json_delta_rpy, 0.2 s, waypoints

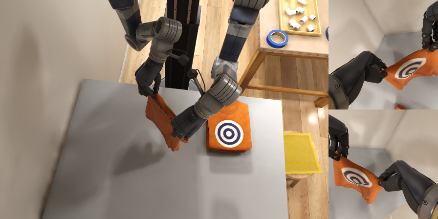R 328 -65 1096, 16 13 -98, 74 -68 3, 1, tips 18 39 125, 22 54 127, 4 55 124, -12 46 122, -28 49 109. L 443 45 1095, -9 -8 -99, -69 73 0, 1, tips 14 -40 124, 22 -56 127, 1 -55 126, -12 -47 122, -28 -49 109. Base. Camera 716 38 1890, -38 -6 -92, -13 99 -1

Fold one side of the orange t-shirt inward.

{"right": {"position": {"x": -1.1, "y": 15.3, "z": 0.0}, "rotation": {"roll": 0.0, "pitch": 0.0, "yaw": 6.8}, "grip": 0.00, "thumb": {"thumb_x": 3.8, "thumb_y": 45.1, "thumb_z": -28.2}, "index": {"index_x": -4.8, "index_y": -30.8, "index_z": -16.0}, "middle": {"middle_x": 0.8, "middle_y": -9.8, "middle_z": -4.8}, "ring": {"ring_x": -0.1, "ring_y": 0.3, "ring_z": 0.1}, "little": {"little_x": 0.1, "little_y": 0.0, "little_z": 0.0}}, "left": {"position": {"x": -15.0, "y": 27.6, "z": -0.2}, "rotation": {"roll": -0.1, "pitch": 0.4, "yaw": 6.6}, "grip": 0.00, "thumb": {"thumb_x": 8.0, "thumb_y": -41.4, "thumb_z": -25.7}, "index": {"index_x": -3.3, "index_y": 29.6, "index_z": -14.9}, "middle": {"middle_x": 3.6, "middle_y": 13.5, "middle_z": -7.1}, "ring": {"ring_x": 0.0, "ring_y": -0.8, "ring_z": 0.0}, "little": {"little_x": 0.1, "little_y": -0.8, "little_z": 0.0}}, "base": {"forward": 0.0, "left": -0.1, "turn_left": 0.0}}
